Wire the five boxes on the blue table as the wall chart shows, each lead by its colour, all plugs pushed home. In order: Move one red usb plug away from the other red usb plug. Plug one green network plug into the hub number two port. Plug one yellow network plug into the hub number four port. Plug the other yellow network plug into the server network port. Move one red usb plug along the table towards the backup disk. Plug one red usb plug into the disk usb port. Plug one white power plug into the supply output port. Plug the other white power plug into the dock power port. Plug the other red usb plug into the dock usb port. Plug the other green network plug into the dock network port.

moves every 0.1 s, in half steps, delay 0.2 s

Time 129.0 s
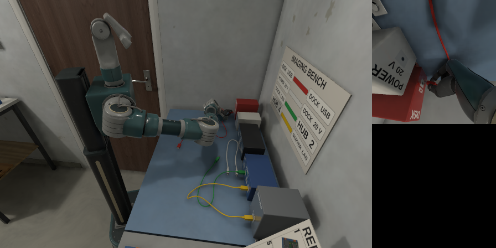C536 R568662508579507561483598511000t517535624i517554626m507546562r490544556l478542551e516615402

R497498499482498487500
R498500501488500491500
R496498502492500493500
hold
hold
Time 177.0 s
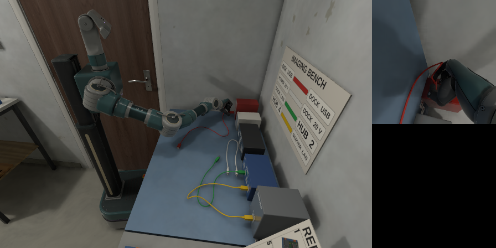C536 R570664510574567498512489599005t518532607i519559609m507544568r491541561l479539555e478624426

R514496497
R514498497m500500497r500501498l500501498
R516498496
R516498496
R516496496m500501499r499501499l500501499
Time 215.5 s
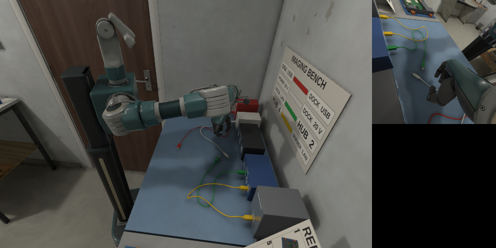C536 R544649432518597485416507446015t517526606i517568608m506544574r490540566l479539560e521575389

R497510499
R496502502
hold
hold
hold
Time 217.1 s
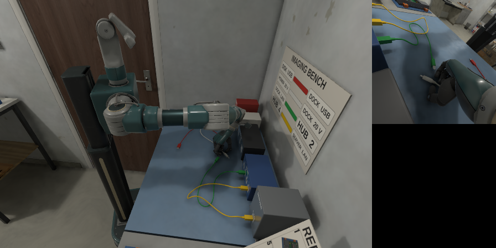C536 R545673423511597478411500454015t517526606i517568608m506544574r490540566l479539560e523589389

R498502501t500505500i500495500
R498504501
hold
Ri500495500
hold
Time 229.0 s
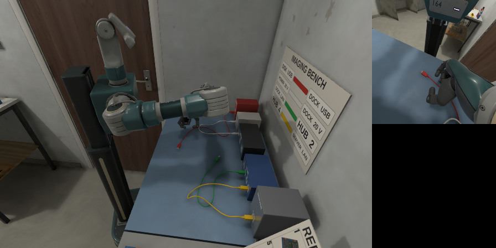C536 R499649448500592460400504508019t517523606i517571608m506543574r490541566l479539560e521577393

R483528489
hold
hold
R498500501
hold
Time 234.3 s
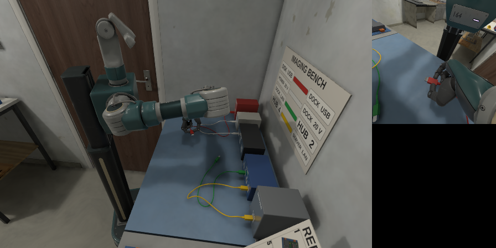C536 R505649438508591458403498477006t518532606i518560608m506545563r490543556l478542551e521577392

R556500499497444499500
R556500499497444499500t501511494e494486531
R558500498497446499500e490472533
R561500499497446499500t500509495i502489493e489468526
R561500499497446499500t500510495i502488493
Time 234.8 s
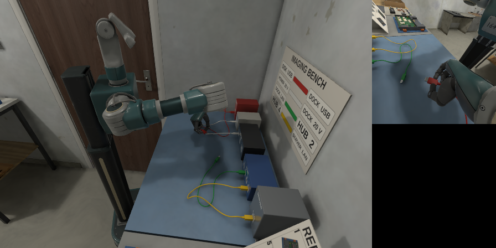C536 R521648438525590465424496435006t518532607i518560608m506545563r490543556l478542551e521576400

R564502499497446499500t501511494i503487492
R567506498497446499500
R569520497499446498500
R567538498499448498500
R559556495499456498500e509532491
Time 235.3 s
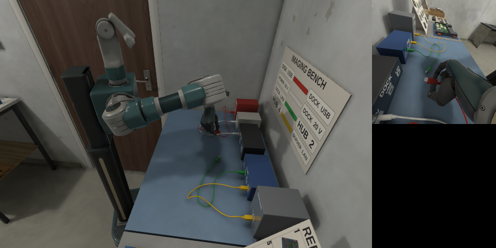C536 R538649438538590479461495408005t518532606i521560608m506545563r490543556l478542551e519571403

R545564496499468498500e510540492
R526550497e507534496
R509526500499494498500
R499508503
Rt500507497i499491495
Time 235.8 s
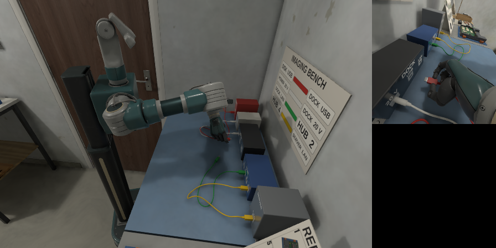C536 R551662437543590489488494401005t518533606i521560608m506545563r490543556l478542551e521577402

R498500501502500499500t500503498i498494496r500501499
hold
hold
hold
R503500501
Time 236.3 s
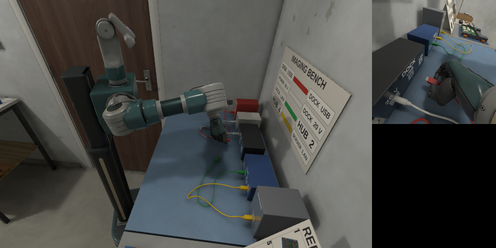C536 R551662437544589490488494401006t518532607i518560608m506545563r490543555l478542550e521577402

R512502500
R525504500501498502500
R534504500504498503500
R533502498
R528500496
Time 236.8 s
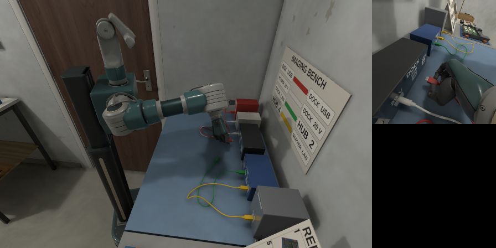C536 R554663437543590491489495401006t519532607i518560608m506545563r490544555l478542550e521578402

R518500499
R510500501
R503500501
hold
hold
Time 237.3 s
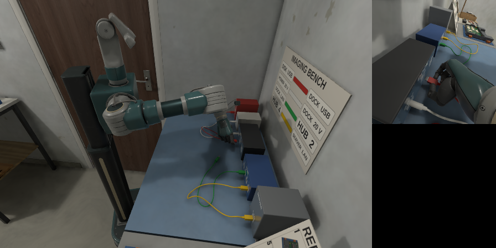C536 R560663437542590492489496401006t519532607i518560608m506545563r490544555l478542550e521579401

R500498500499494503500
R503498501499490503500
R506498499
R506500499500496500500
R507500501
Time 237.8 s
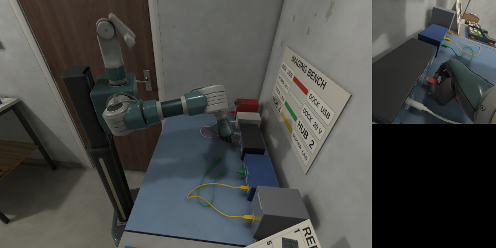C536 R561663437542591493494496400006t519532607i518560608m506545563r490544555l478542550e521579400

R505500502e504516498
R507498501e504520491
R509500500t499505497i501492496e504522491
Rt500506497i502491496
R504500500t501507497i502490495
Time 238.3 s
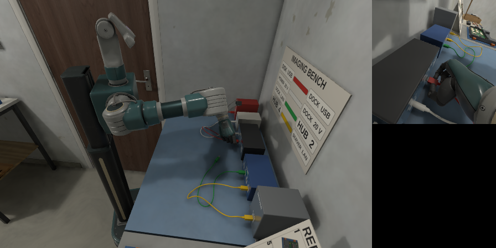C536 R562663437541591494494496400006t518533606i518560608m506545563r490544555l478542550e522580399

Rt501509496i502488494
Rt501510495i502487493
Rt502511495
Rt503515492i504483490
Rt503517491i504482489
R504498503t503518490i504481488
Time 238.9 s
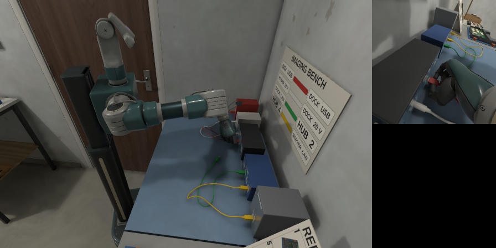C536 R563664436542591494495496400006t517532606i518560608m506545563r490544555l478542550e522582398

R507498501
R512496500
R513496500
R513496500
R513498500
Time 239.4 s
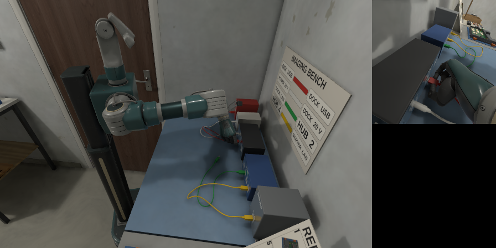C536 R563664436541591494495495400005t517532606i518560608m506545563r490544555l478542550e522582399

R516498500
R516498500
R518496499
R518496499
hold
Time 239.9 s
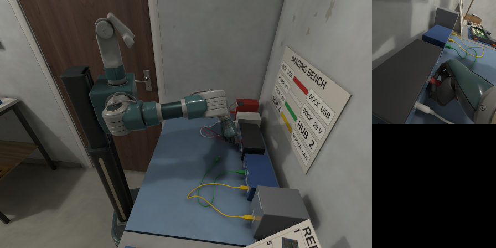C536 R565664436541591494495495400005t516533606i518560608m506545563r490544555l478542550e522582399

R512496500
hold
hold
R501496502t503509496i502490495
R494496501t499500500i500499500
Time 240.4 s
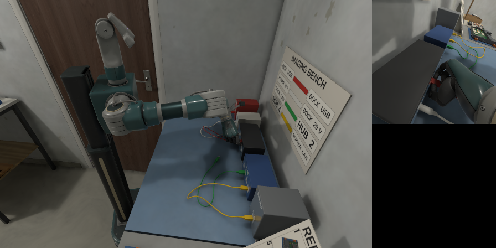C536 R566664436541591494495495400005t515533606i518560608m506545563r490544555l478542550e522583399

R494496501t500499500i500501500
Rt499498500i499502500
R494494501t500497500i500502500
R490486503t500497500i500502500
R484466504t500497500i500503500
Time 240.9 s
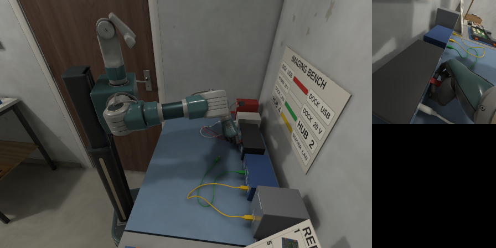C536 R566664436542591494494496400008t515531607i518562608m506545563r490544555l478542550e522582399

R476446506t501499500m500499503r500498502l500499502
R471428505m500498507r500499504l500499503
R471420505i499501500m500498507r500498507l501498506
R480434504t501500500m500499507r500500505l500499504
R488456502t501500500m500500505r500500502
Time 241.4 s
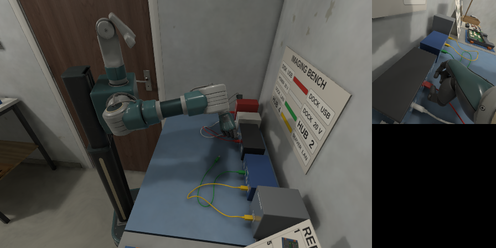C536 R561652437542591494495496400011t516528607i518565608m506544567r490542558l478541553e521576396

R495480503r500500502l500500502
R498492501
hold
Rr500500502l500500502
Rm500500501
Rl501500501 B498498500
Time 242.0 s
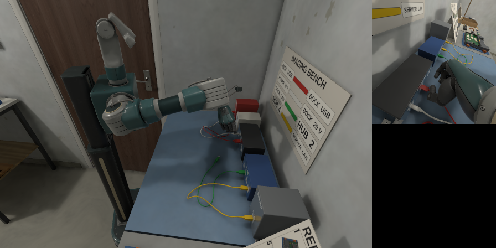C536 R559644437542591494495496400011t517528607i517566608m506543574r490541564l478540558e520570395

Rr500499501 B491492500
Rl501499501 B481482500
B471472500
B463464500
B457458500
B453454501
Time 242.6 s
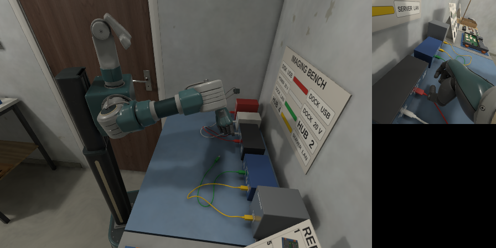C536 R554644431542591493495495400011t517528607i517566608m506543574r490540566l479539560e515570388

B451453501
B451454501
B454456500
B460461500
B467468500
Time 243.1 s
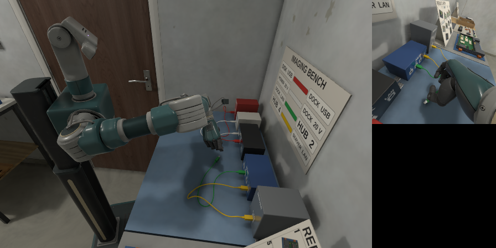C536 R536644404542591494495496400011t517528607i517566608m506543574r490540566l479539560e496570362

B475476500
B484485500
hold
hold
hold
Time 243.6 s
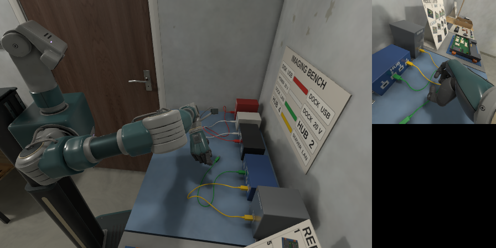C536 R523644386542591494495496400011t517528607i517566608m506543574r490540566l479539560e484570344

hold
hold
hold
hold
hold
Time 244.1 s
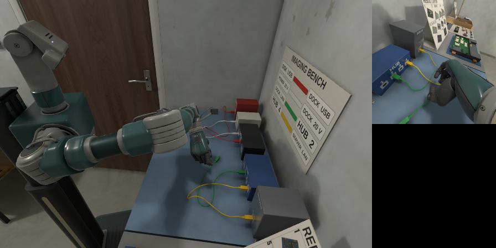C536 R523644386542591494495496400011t517528607i517566608m506543574r490540566l479539560e484570344

hold
Rt501499502i500502503
Rt501491511i498512512
Rt500476517i497527516
Rt498466514i498534511
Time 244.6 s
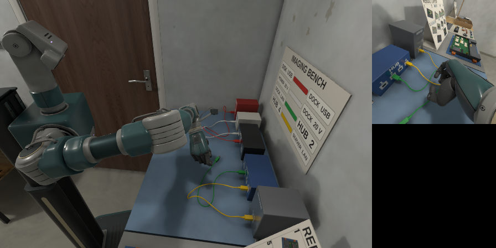C536 R523644386542591494495496400013t517527608i517567610m506543574r490540566l479539560e484570344

Rt500470506i500523504
Rt498484500i501513499
Rt499493498
hold
Rt499501500i500499500
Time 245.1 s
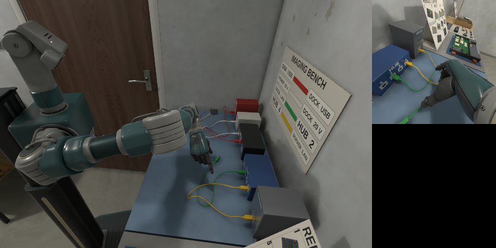C536 R523644386542591494495496400069t516490624i515604624m506543574r490540566l479539560e484570344

R498502505499494498500t499507501i500493501
R499504510498488496500t500513501i500489501
R501508518497474495500t500515501i500491500
R502512524497460490500t500512500
R501512527496450489500t500512500i500493499
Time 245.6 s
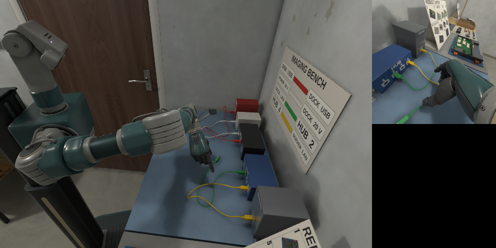C536 R523645387543590495500495400055t515498624i515593627m506543574r490540566l479539560e484570344

R501510527498446488500t500513500i500491500e499496482
R504508525500444487500t500512500i500490500e504512466
R504508523500444487500t500510500i500489500e504510461
R503510521501446486500t500509500i500489500
R504514523501446486500t500501500i500494500
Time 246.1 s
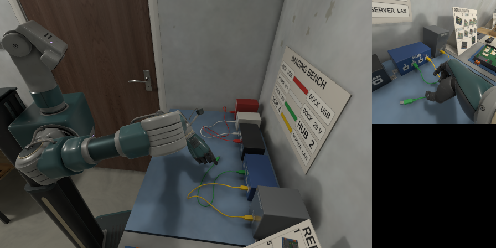C536 R525648394550585515542491410030t515517624i515580626m506543574r490540566l479539560e484569341

R504522525502446487500t501508498i501489498m500500499r500500499l500500499
R504528525505450488500t500501500i500496500m500501500r500499500
R503528521505464493500t500503500i500497500r500500501
R500522513t500505499i500494499m499500500r499500500
R500512509t499499500i499499500
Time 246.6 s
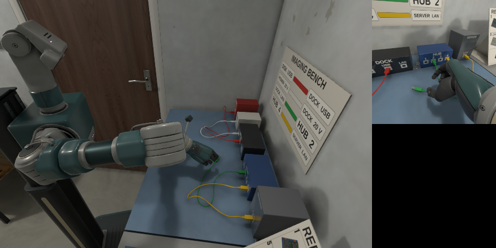C536 R526653401547579539576486437016t516525624i516568625m507544574r490540566l479539559e484570333

R498504505t500504499i500495499
Rt499498501i499503501
Rm500500501r501500500
hold
hold
Rl500500501
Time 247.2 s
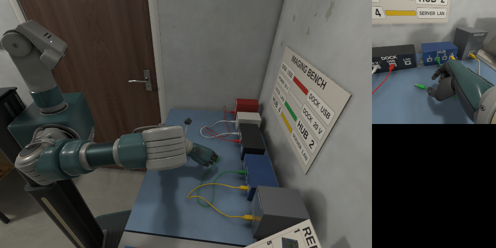C536 R526655402545579541579486440015t515526624i515567626m506543574r490540566l479539559e484573332

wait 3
R504506507
R509514513
R520528523
R525540530497500499500
R524548528
R519546522e506548524
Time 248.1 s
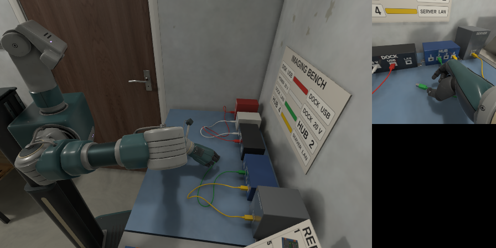C536 R529658405545579541578486439015t515525624i515567626m506543575r490540566l479539560e485575335

R508532511e505542504
R503516505e503534494
R500504500
hold
hold
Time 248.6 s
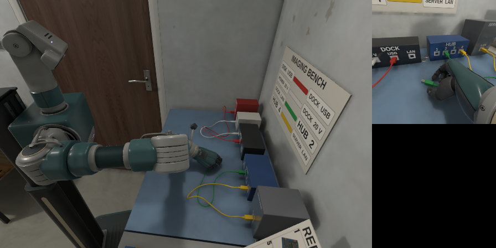C536 R533667409546579540578486440015t515525624i515567626m506543575r490540566l479539560e486585339

hold
R498502501t499505500i500494500
R498504501
Rt499505500i500493500
R498502501500500500500t499504500i501493500
R498502501t499504500i501493500
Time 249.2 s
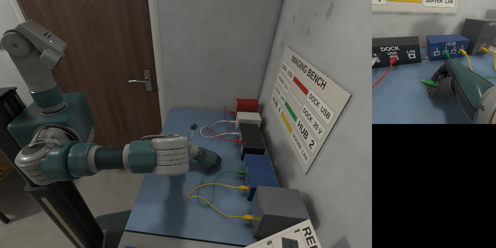C536 R533667409546579541578486440009t516530624i515563626m506543575r490540566l479539560e486586339

Rt499504500i501493500
hold
Rt499506498i501492497m500500499l500500499
Rt499512496i502486494m501500497r500500497l501500497
Rt500517494i503483492
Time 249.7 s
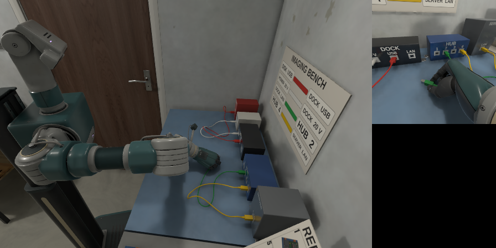C536 R533667409546579541578486440003t516533625i516557627m506543575r490540566l479539560e486586339

Rm500500497r500500497l501501497
Rt500517494i503483493m500500497r500500497l501501497
Rm500500497
Rm500500497r500500497l500500498
Rt500514496i503485495m500500497r499500497l500500498
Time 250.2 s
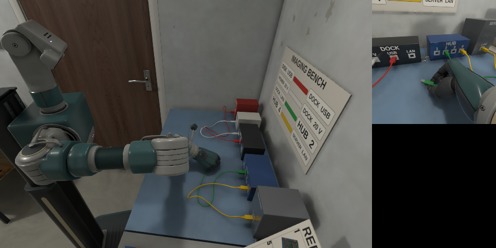C536 R533668409546579541578486440001t517534624i516555626m506544570r491540561l479540555e486586339

Rt500516495i503483494m500500497l500500498
Ri503482493m500500497r500501498l500501498
Rm500500497r500501498
Rl500501499
hold
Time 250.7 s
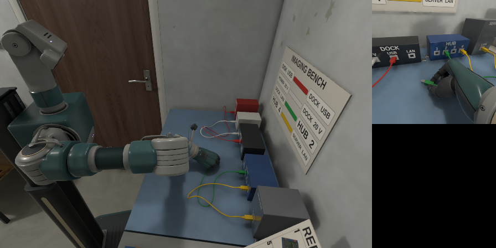C536 R533668409546579541578486440001t517534624i516555626m506544566r490540558l479540552e486586339

Rm500501498r500501499l500501499
hold
R498496501
R498490501r499502499
R498480501t500514495i503485494
R496472502t501510497i502490496
R496466502t500508498i501492497
R497468504m500500501r500500501
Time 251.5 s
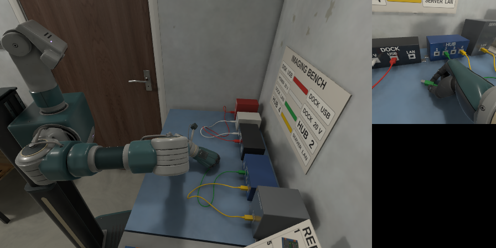C536 R533666409545579541578486440002t516534624i516555626m506545563r490543556l478542551e486585338

R499478503t501508498l500500501
hold
hold
hold
hold
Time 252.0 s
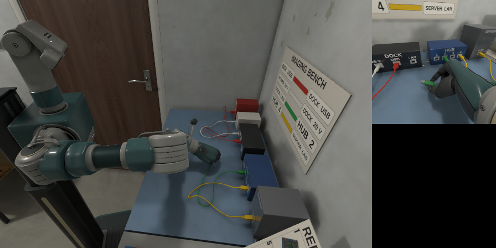C536 R533660409546579541578486440002t515533625i516555626m506545563r490543557l478542552e486581337

R498484501t502510497
R499468503502502504500i502491497
R502460504511512512500l501500499
R503464505521520525500r500500499
R508468507529526532500i501490497m500500499
R509472509532528533500
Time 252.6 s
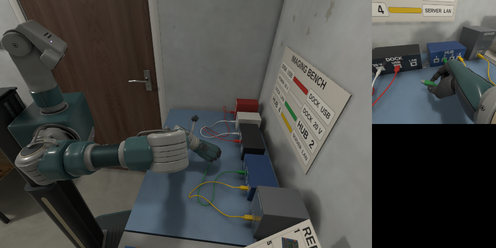C536 R533656409544580541577490437002t516533624i517556626m506545563r490543557l478542552e486578335

R509480509532530530500t501511497i501488496
R509484513534528529500t502513496i502486495
R513488511538528527500t502511497i502488496
R513490511538528525500t502509497i502490496
R511496512540530524500t502511497
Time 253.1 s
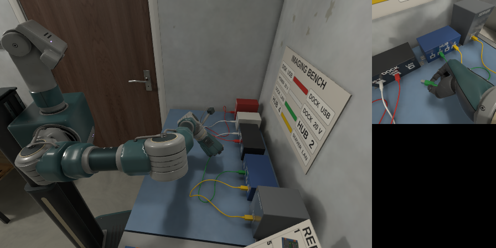C536 R536650412534577553557528423002t516533624i516555626m507545563r490543556l478542551e485579331

R512498514541530521500t501511497
R512504514543528520500t501510497i501491497
R511504512544528517500
R510508510543528515500i501490497e497530479
R509508513543528513500
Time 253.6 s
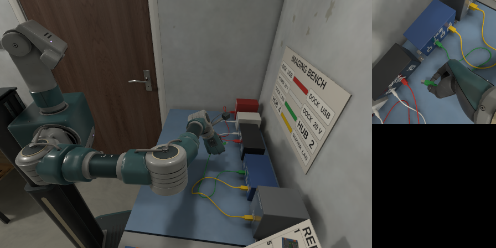C536 R540648415536563569529563428002t516534624i516556626m507545563r490543556l478542551e485586326

R508512514544528510500
R507516512545528507500
R507520512546528505500
R508524510545530503500
R507526508547528502500t501511497i502487496
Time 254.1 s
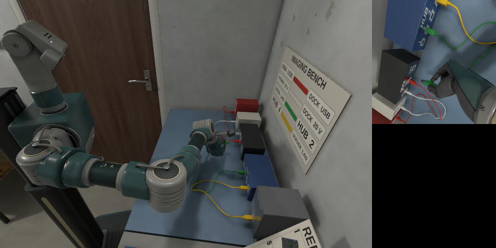C536 R543650418549539578505588454002t516534624i516556626m507545562r490543556l478542551e485595321

R510528506545528498500t502513496i503486494
R515534503539524497500t502515495i503484493
R518538504529518495500t500517494i503481492
R514530501517510498500t501519494i503480492
R507518501t501520493i504479491
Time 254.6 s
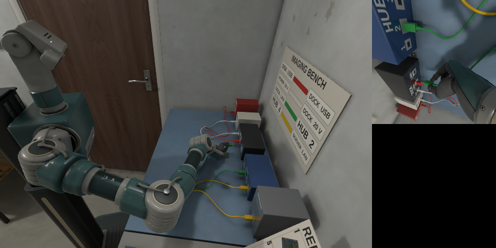C536 R547656420567510573497599490002t516534624i517555626m507545562r490543556l478542551e482610317

Rt501517495i503482493
Rt500511497i502487496
Rt501509497i502489496
Rt501510497
Ri502488496
